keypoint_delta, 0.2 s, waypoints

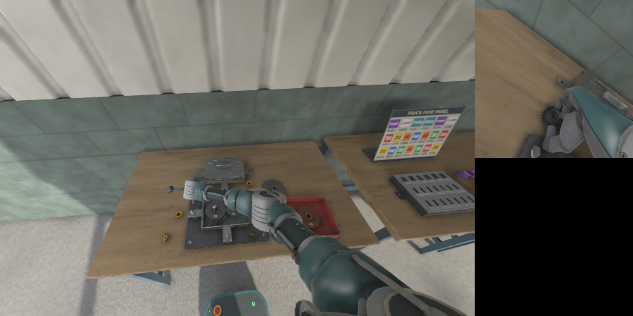R -215 743 446, -8 100 2, -8 -2 100, 21, tips 16 22 106, 17 72 107, 6 43 74, -10 41 66, -21 39 59. Base. Head -8 47. Camera 1569, 0 73 68, 100 0 0

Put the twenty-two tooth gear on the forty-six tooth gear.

R500503500500500504501501495t500497500i500495500m500500500r500500499l500500499 B500500500
